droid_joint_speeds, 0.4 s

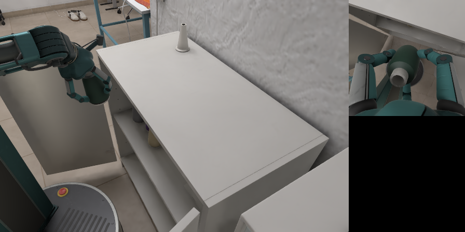R joints -48 -21 112 49 -67 90, 190 258 848, 13 31 -94, 54 -82 -20, 55, tips 0 -36 152, 29 17 152, -33 19 152. Torso joints 778. Camera 570 -262 1287, -19 72 -67, 97 26 1

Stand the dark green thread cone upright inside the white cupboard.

[0.00, 0.00, -0.01, 0.00, 0.00, 0.00, 0.73, 0.000, 0.000, 0.000, 0.000, 0.000, 0.000, 0.000, 0.000, 0.000, -0.087]
